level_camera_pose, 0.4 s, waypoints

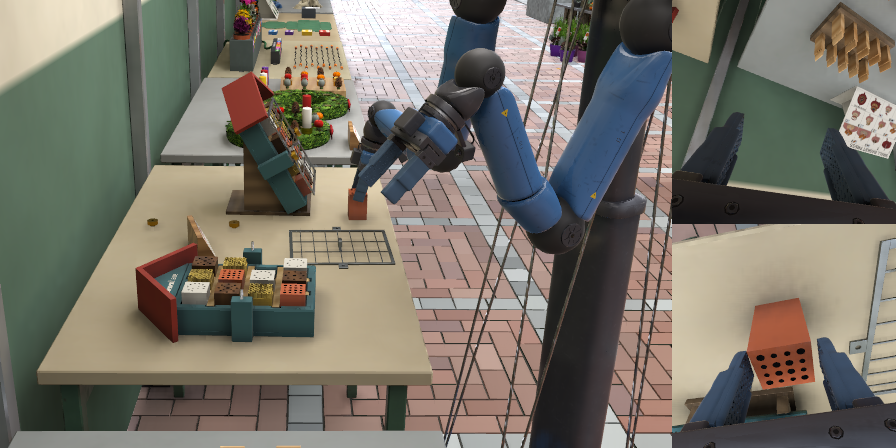R 77 725 2098, -26 97 -1, 6 0 -100, 61. L 77 391 1172, -65 71 -27, 38 0 -92, 72. Base. Camera 797, 1 36 93, 100 -2 0
R519681774474597499506500400061 L519598543435571473538500408072 B500500500

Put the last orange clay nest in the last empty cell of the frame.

R519682774474597499505500400008
